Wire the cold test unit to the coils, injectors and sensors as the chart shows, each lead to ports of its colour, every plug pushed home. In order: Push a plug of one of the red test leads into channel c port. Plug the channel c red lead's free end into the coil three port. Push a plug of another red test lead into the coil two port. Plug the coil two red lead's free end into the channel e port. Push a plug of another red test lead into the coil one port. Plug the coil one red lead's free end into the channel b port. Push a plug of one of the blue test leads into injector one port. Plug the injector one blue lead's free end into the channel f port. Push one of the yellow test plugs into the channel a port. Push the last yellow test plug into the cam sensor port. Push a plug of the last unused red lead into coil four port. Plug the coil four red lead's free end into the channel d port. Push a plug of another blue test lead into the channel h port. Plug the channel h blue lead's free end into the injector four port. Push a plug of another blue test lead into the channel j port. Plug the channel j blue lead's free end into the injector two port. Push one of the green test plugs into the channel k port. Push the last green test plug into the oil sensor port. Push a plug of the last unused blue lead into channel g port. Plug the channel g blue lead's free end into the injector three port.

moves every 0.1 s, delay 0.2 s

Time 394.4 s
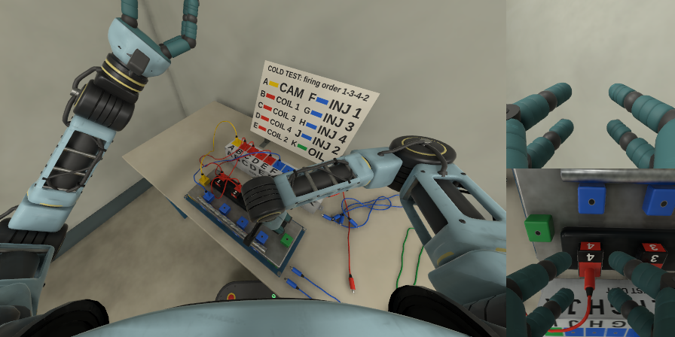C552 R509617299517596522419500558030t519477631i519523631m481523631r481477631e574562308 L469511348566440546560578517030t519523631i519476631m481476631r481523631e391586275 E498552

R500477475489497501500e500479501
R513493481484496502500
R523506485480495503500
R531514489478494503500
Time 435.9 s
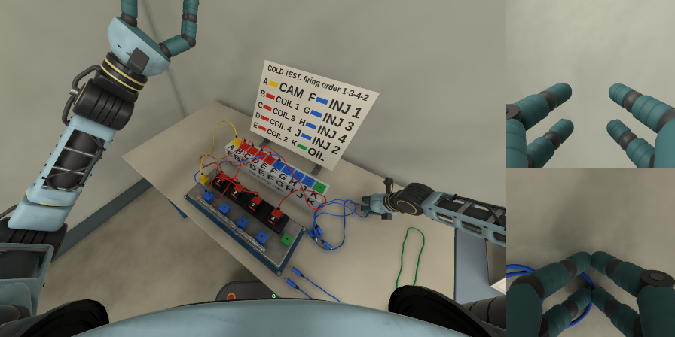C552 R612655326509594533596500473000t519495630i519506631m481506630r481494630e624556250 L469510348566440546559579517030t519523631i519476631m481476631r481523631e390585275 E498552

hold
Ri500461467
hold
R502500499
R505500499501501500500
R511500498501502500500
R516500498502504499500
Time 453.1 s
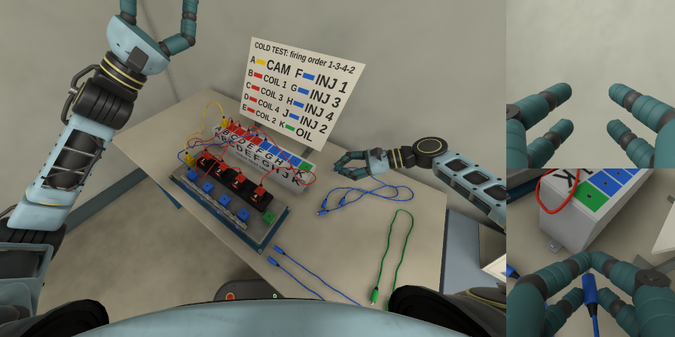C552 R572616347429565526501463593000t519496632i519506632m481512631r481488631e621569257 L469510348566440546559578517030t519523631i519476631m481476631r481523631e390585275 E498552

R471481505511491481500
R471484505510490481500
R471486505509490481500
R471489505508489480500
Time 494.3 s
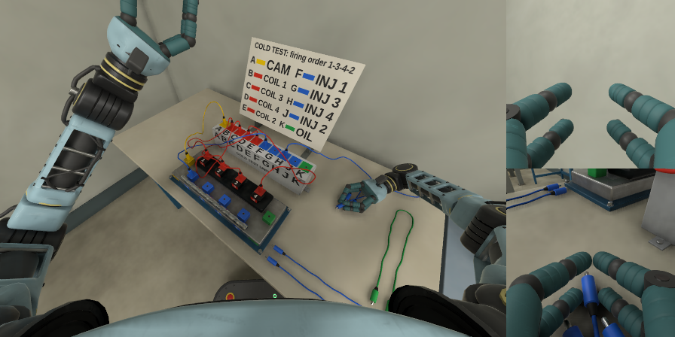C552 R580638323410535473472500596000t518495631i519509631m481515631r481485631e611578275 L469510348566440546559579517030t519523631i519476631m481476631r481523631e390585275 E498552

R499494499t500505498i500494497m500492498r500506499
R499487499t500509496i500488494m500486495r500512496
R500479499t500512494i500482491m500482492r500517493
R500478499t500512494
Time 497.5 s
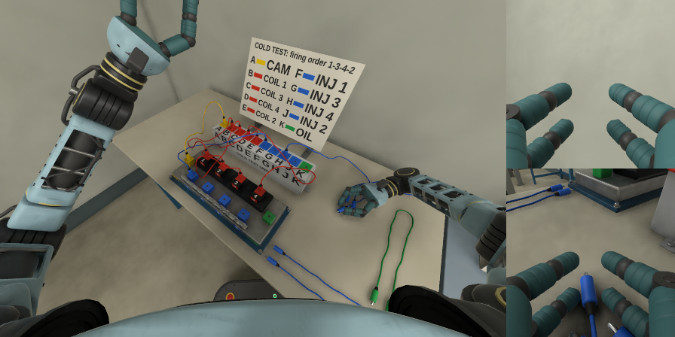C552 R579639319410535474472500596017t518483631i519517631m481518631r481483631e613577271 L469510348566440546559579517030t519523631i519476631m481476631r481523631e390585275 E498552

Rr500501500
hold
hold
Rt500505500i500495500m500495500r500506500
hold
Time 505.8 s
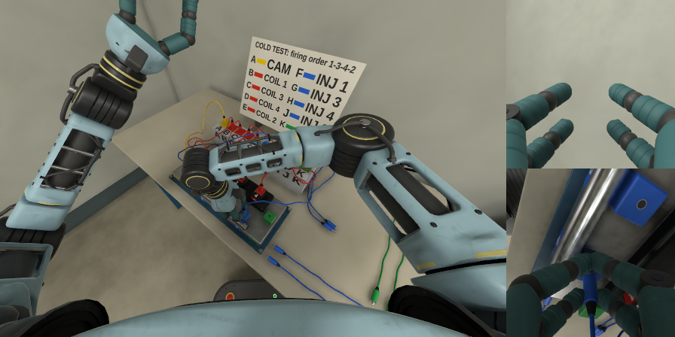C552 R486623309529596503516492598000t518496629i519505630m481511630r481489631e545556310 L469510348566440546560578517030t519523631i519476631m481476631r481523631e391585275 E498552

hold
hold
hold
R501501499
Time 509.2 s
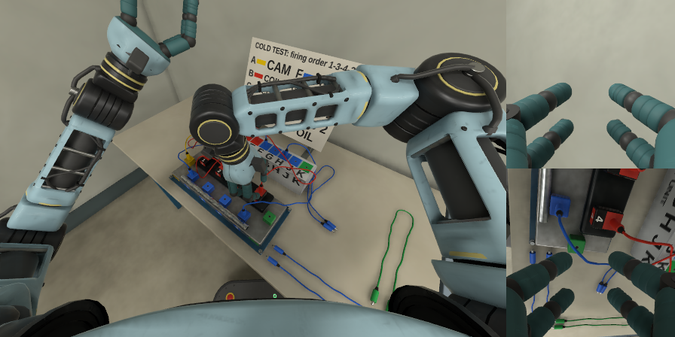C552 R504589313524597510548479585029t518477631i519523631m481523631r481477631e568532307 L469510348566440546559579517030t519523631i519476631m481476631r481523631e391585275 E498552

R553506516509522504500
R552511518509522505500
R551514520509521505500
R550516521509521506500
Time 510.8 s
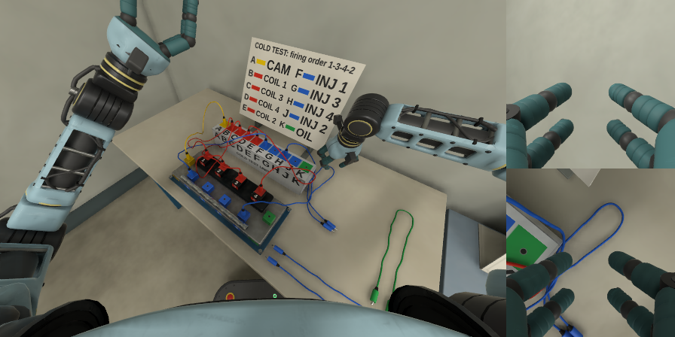C552 R568609347513595527599487499029t518477631i519523631m481523631r481477631e615549278 L469510348566440546559579517030t519523631i519476631m481476631r481523631e390585275 E498552

R534542530506516506500e498511504
R527541524505513505500e495509508
R520536518504509504500
R513527511503506503500
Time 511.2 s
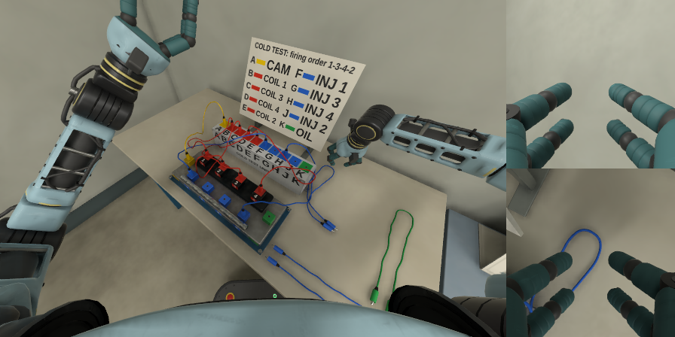C552 R581623359510595531597497477029t518477631i519523631m481523631r481477631e614553278 L469510348566440546559579517030t519523631i519476631m481476631r481523631e390585275 E498552

R506515506
R502506502
hold
hold
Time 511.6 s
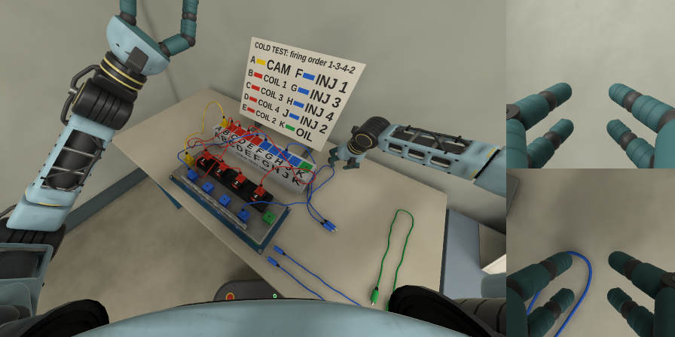C552 R585630362509594532596500472029t518477631i519523631m481523631r481477631e613554280 L469510348566440546559579517030t519523631i519476631m481476631r481523631e390585275 E498552

hold
hold
hold
R498499499
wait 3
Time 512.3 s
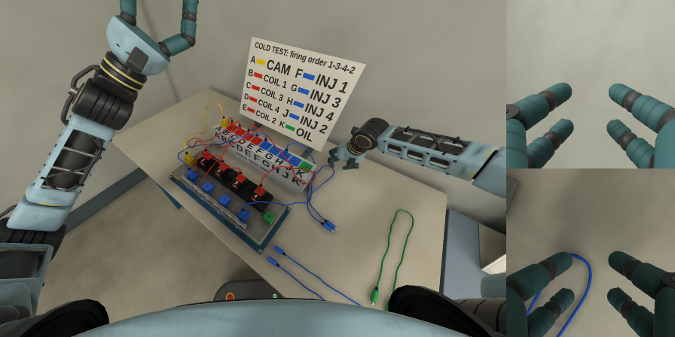C552 R585630362510594533596500472029t518477631i519523631m481523631r481477631e613554280 L469510348566440546559579517030t519523631i519476631m481476631r481523631e390585275 E498552

hold
R499505499t500505500i500495500m500496500r500504500
R499511500
R499515500t500505500i500495500m500496500r500504500
R499517500t500503500i500496500m500496500r500504500
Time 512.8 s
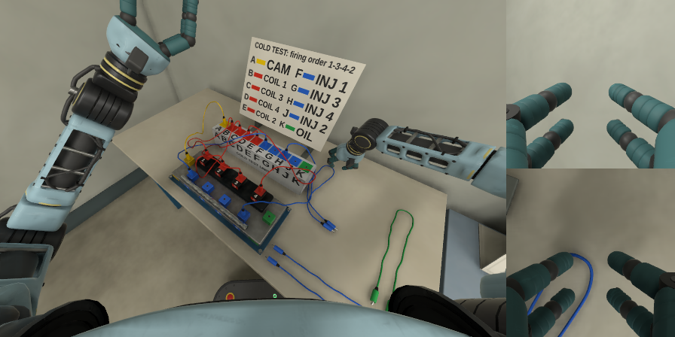C552 R584632363509594533596500472023t518481631i519520631m481521631r481479631e613555280 L469510348566440546559579517030t519523631i519476631m481476631r481523631e390585275 E498552

R500516499t500504499i500494498m500495499r500505499
R500515499t500512496i500482493m500483494r500517494
R500510498501500499500t500504499i500494499m500495499r500505499
Rt500497501i500504502m500502502r500498502
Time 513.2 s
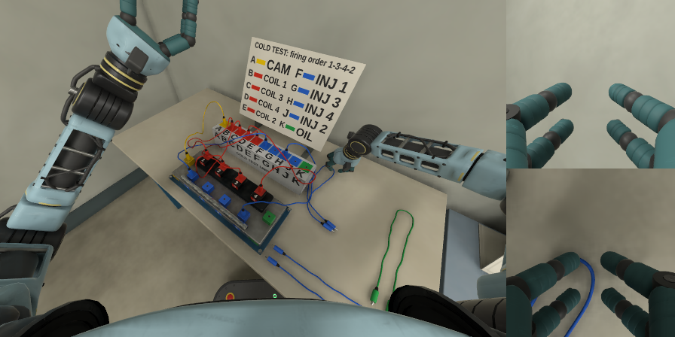C552 R584638363510594532596500472003t518489629i519508628m481510628r481490628e612557282 L469510348566440546559579517030t519523631i519476631m481476631r481523631e390585275 E498552

Rm500507503r500493503
R500500499i500507502
hold
hold
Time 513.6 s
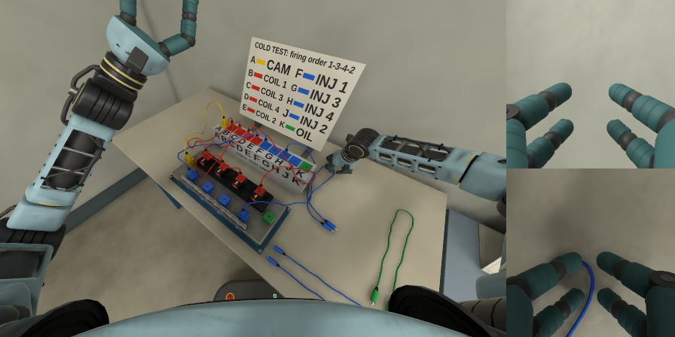C552 R584639363510594533596500472015t518484631i519515631m481515631r481485631e612558282 L469510348566440546559579517030t519523631i519476631m481476631r481523631e390585275 E498552

R500502499t500505500i500495500m500496500r500504500
R499504499i500495500
Rt500505500i500495500m500495500r500504500
Rt500505500i500495500m500495500r500504500
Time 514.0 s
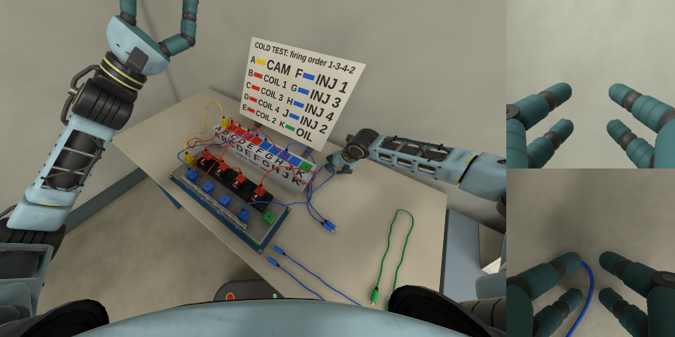C552 R584640363510594533596500472009t518487631i519513631m481513631r481487631e612558282 L469510348566440546559579517030t519523631i519476631m481476631r481523631e390585275 E498552

Rt500505500i500495500m500496500r500504500
Rt500505500i500495500m500495500r500504500
Rt500504500i500495500m500495500r500504500
R501500499r500504500
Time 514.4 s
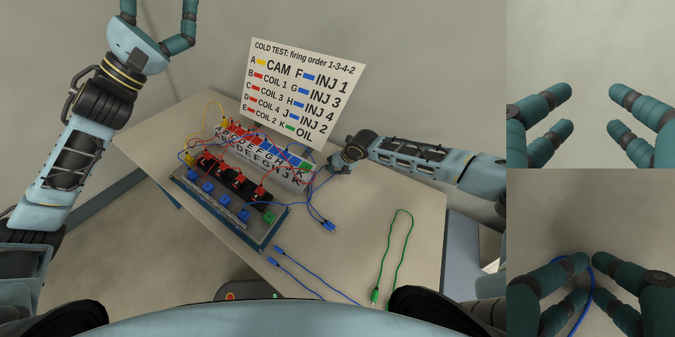C552 R584640363510594533596500472000t518493631i519508631m481508631r481491631e612558282 L469510348566440546559579517030t519523631i519476631m481476631r481523631e390585275 E498552

R503500498t500504499i500495498m500496499r500504499
R505501497t500513493i500480489m500482490r500518490
R510501495t500523485i500466476m500469478r500532478
R515500494501501500500t500529479i500459464m500461466r500540467
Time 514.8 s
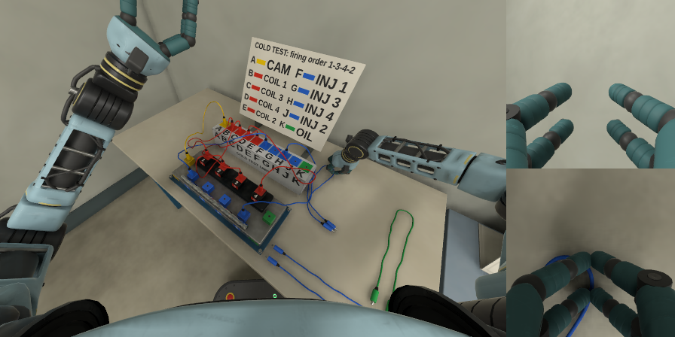C552 R585640363510594533596500472000t518495631i519506632m481505631r481493631e612558282 L469510348566440546559578517030t519523631i519476631m481476631r481523631e390585275 E498552

R522499491502502500500m500462467
R526499490502503500500
R531499487502503499500r500538468
R535499486502503499500
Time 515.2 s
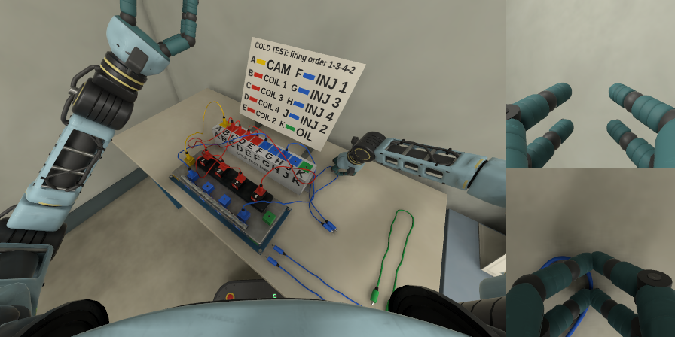C552 R592640360511593534595500470000t518497630i519506631m481504630r481495630e615558277 L469510348566440546559579517030t519523631i519476631m481476631r481523631e390585275 E498552

R538499485503503499500
R539499485503503499500
R539499484503503499500
R538499484503504499500
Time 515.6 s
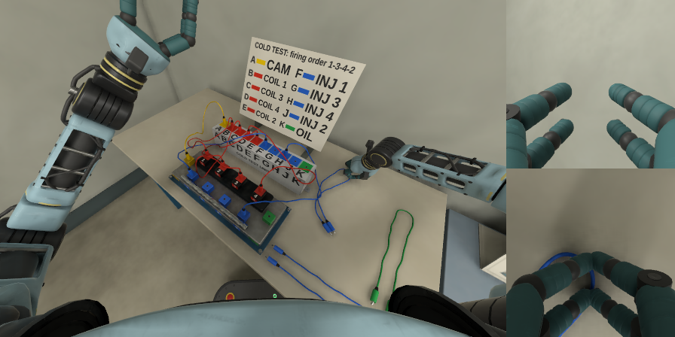C552 R603640356513592537594500467000t518497630i519506631m481504630r481495630e619557269 L469510348566440546559579517030t519523631i519476631m481476631r481523631e390585275 E498552

R539499484502504498500
R539499485502504498500
R539499484502503498500
R539499484503503499500
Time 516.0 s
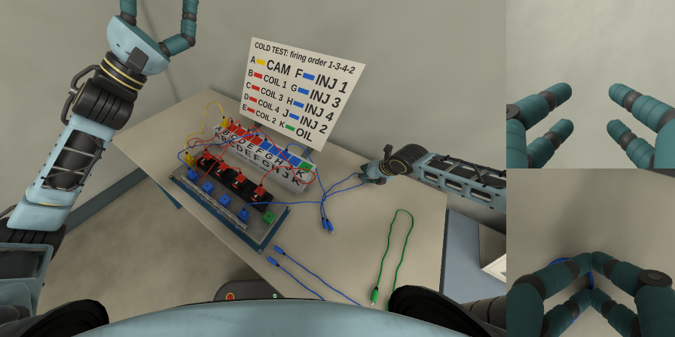C552 R617640351516591539593500463000t518497630i519506631m481504630r481495630e622557261 L469510348566440546559579517030t519523631i519476631m481476631r481523631e390585275 E498552

R539499484503503499500
R539499485503504499500
R538499485503504499500
R538499485502503498500
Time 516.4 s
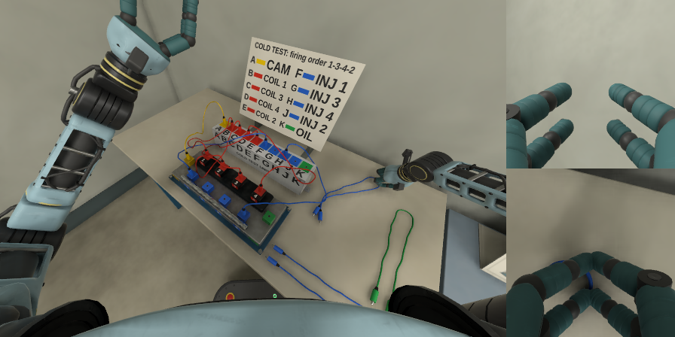C552 R630640346518589541591500460000t518497630i519506631m481504630r481495630e624556255 L469510348566440546559579517030t519523631i519476631m481476631r481523631e390585275 E498552

R535499485502503498500
R532499487502503498500
R527499489
R522499491502502499500
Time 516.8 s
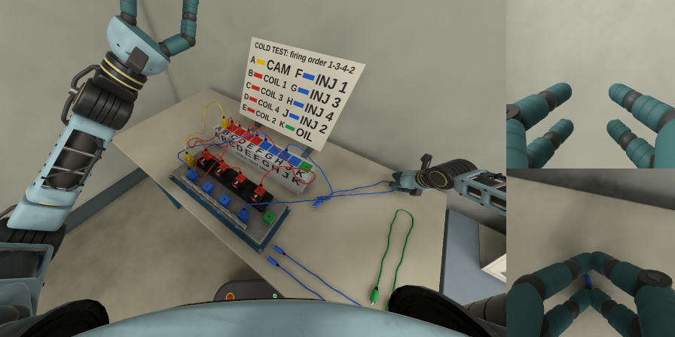C552 R642640341521588542590500456000t518497630i519506631m481504630r481495630e624555250 L469510348566440546559579517030t519523631i519476631m481476631r481523631e390585275 E498552

R516499493
R511500495
R506500497
R503500498
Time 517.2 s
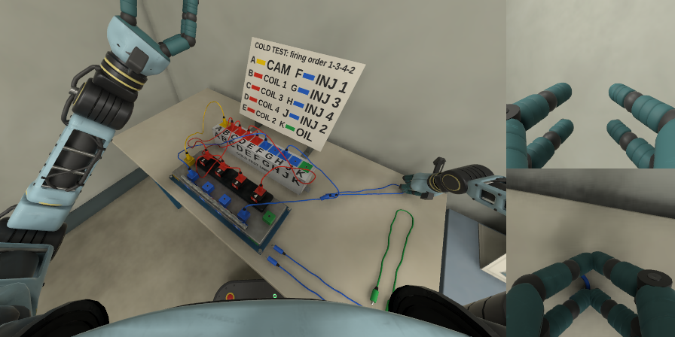C552 R648639339522587543589500455000t518497630i519506631m481504630r481495630e625555248 L469510348566440546559579517030t519523631i519476631m481476631r481523631e390585275 E498552

hold
hold
hold
hold
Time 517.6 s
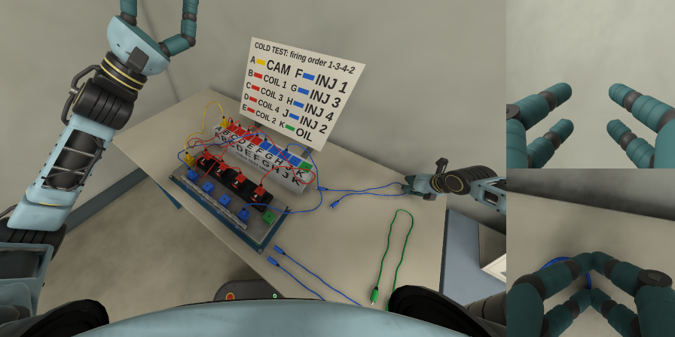C552 R649640338522587543589500454000t518497630i519506631m481504630r481495630e625555248 L469510348566440546559579517030t519523631i519476631m481476631r481523631e390585275 E498552

hold
R502500497
R504501493500501500500
R509501487501502499500
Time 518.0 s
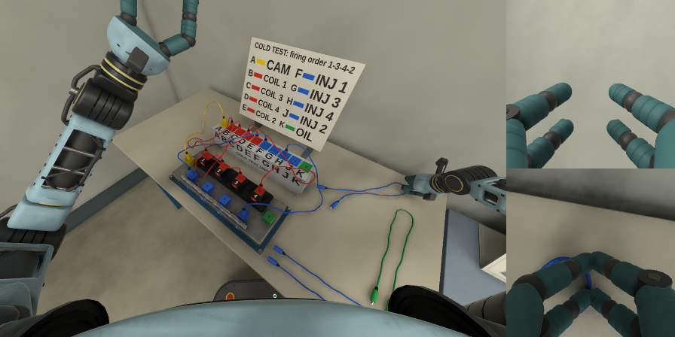C552 R649640338522587543589500455000t518497630i519506631m481504630r481495630e625555248 L469510348566440546559579517030t519523631i519476631m481476631r481523631e390585275 E498552

R513501482
R519500475501502499500
R522500472501503499500e500499479 Le500500500
R523501471502503499500
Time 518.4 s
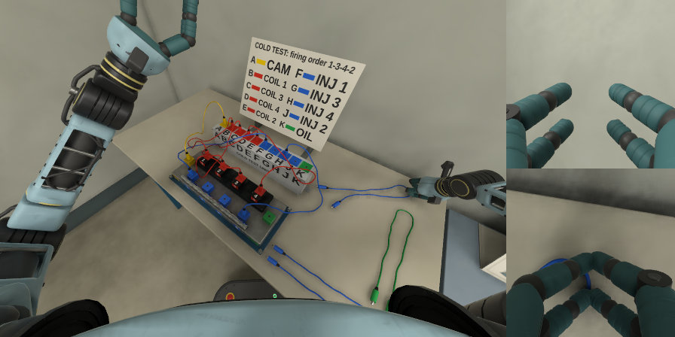C552 R653640333524587544588500453000t518497630i519506631m481504630r481495630e625554244 L469510348566440546559578517030t519523631i519476631m481476631r481523631e390585275 E498552

R520501475
R515501480501502499500
R510500486
R506501491
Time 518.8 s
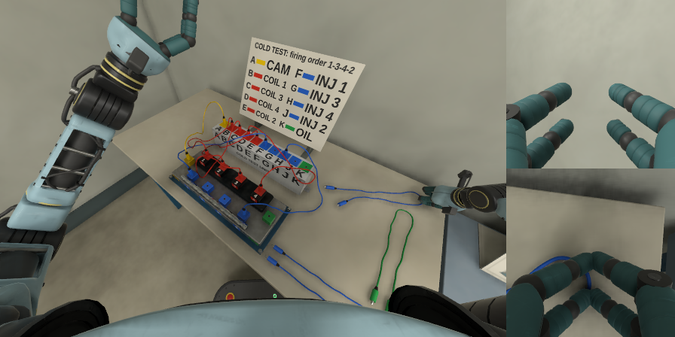C552 R660640325525586545587500450000t518497630i519506631m481504630r481495630e625554238 L469510348566440546559579517030t519523631i519476631m481476631r481523631e390585275 E498552

hold
hold
hold
hold
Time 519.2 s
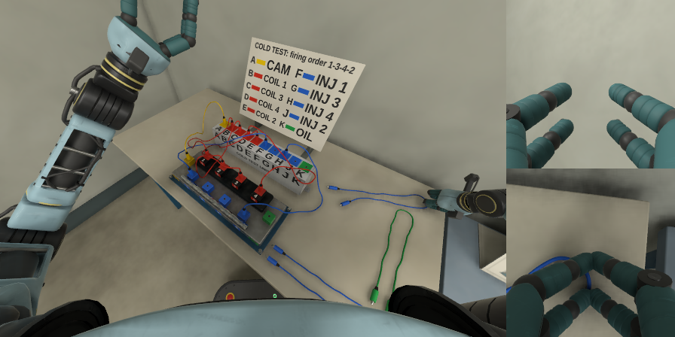C552 R661640323526586544586500450000t518497630i519506631m481504630r481495630e625554237 L469510348566440546559579517030t519523631i519476631m481476631r481523631e390585275 E498552

R501485498t500523484i500463469m500466472r500534472
R501470498t500508494i500481487m500484489r500517489
R500457499t500488500i500507498m500509499r500492499
R499455499t500481501i500518500m500519501r500482501
R498467499
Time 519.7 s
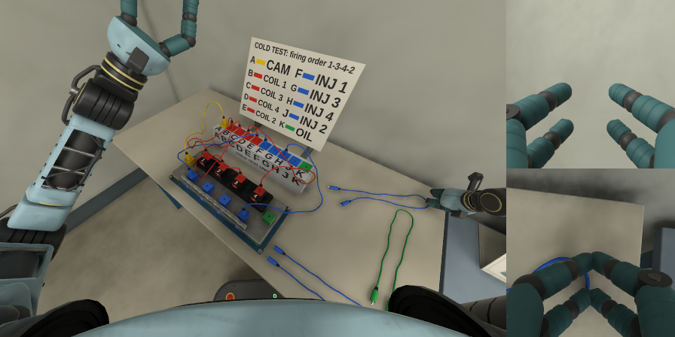C552 R661634323526586544586499450000t518495630i519505630m481505630r481494630e624553232 L469510348566440546559579517030t519523631i519476631m481476631r481523631e390585275 E498552

R499481500
hold
hold
hold
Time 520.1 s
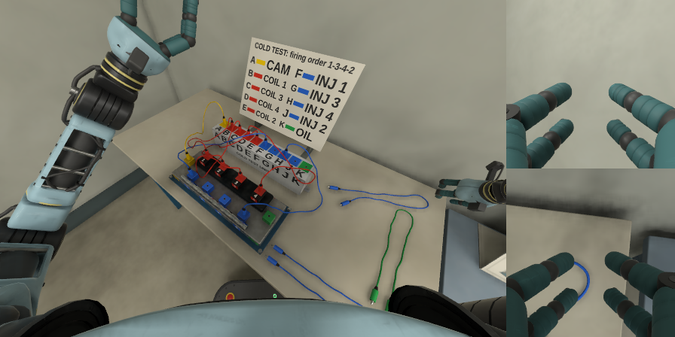C552 R661624323526586544586499450028t518477631i519522631m481522631r481478631e624552230 L469510349566440546559579517030t519523631i519476631m481476631r481523631e390585275 E498552

hold
R498499500
R496497503500497500500
R492493509498493499500
R485488517496487498500e502496514 Le500500500
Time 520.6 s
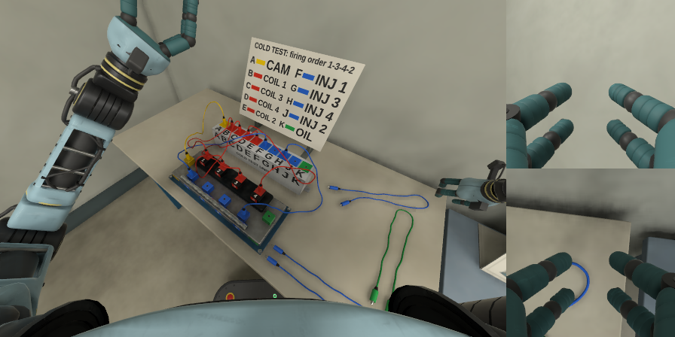C552 R661624323526586544586499450030t518477631i519523631m481523631r481477631e624552230 L469510348566440546559579517030t519523631i519476631m481476631r481523631e390585275 E498552

R475484526494480497500e502495521
R463483534493473498500e503494528 Le501499501
R449484540492467499500e501497534
R434487542492461502500e501501539 Le501500501
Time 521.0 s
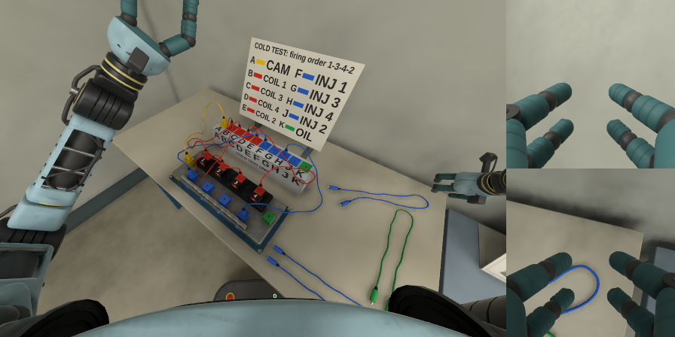C552 R655621330521587544594495465030t518477631i519523631m481523631r481477631e624551236 L468510349566440546559579517030t519523631i519476631m481476631r481523631e390585275 E498552

R420490542493456505500
R408494537495451510500
R400495529499448514500e495522538 Le500499501
R397495518503447519500e492531533
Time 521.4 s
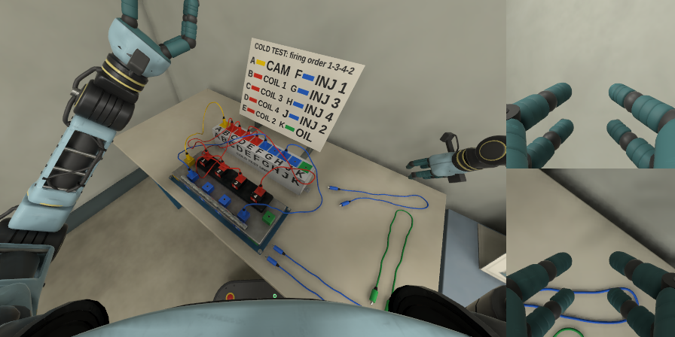C552 R629617346495592539598498518030t518477631i519523631m481523631r481477631e624552249 L469510348566440546559579517030t519523631i519476631m481476631r481523631e390586275 E498552

R399494507507448524500e491538526
R409490497512451529500e490543518
R427485490516457530500e489544510
R444481485519464531500e488545503
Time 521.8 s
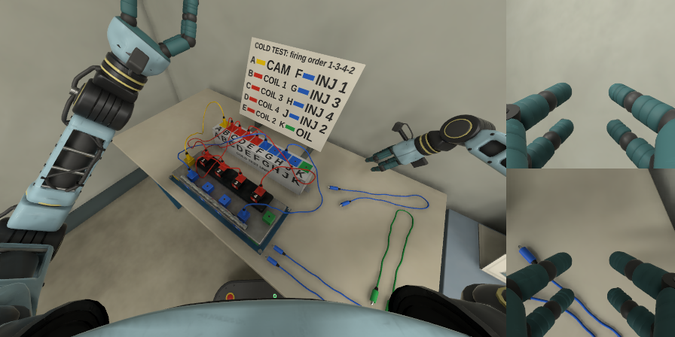C552 R598615350458586530575514565030t518477631i519523631m481523631r481477631e622562258 L469510348566440546559579517030t519523631i519476631m481476631r481523631e390585275 E498552

R462480482521471530500e488542497
R477480482522478527500e489537493
R489483482521484523500e490532490
R496486484518489519500e491526490
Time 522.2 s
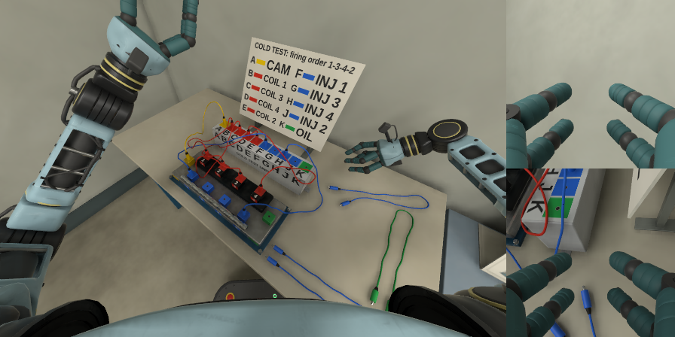C552 R579608346422560520536515592030t518477631i519523631m481523631r481477631e619576257 L469510348566440546559579517030t519523631i519476631m481476631r481523631e390585275 E498552

R500490487513493514500e493519493
R501493492508496509500
hold
R499498498
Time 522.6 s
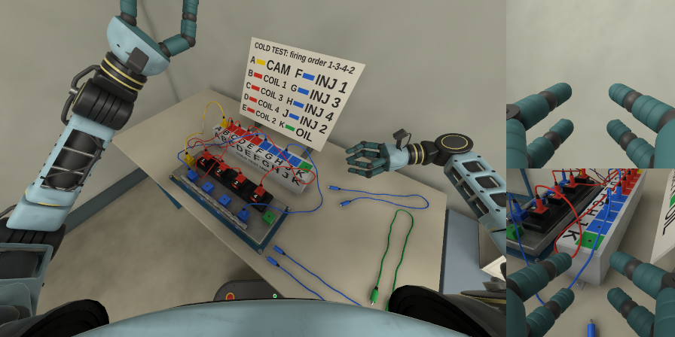C552 R577603341410538520522501597030t518477631i519523631m481523631r481477631e616582254 L469510348566440546559579517030t519523631i519476631m481476631r481523631e390585275 E498552

hold
hold
hold
R499517498
R499535498
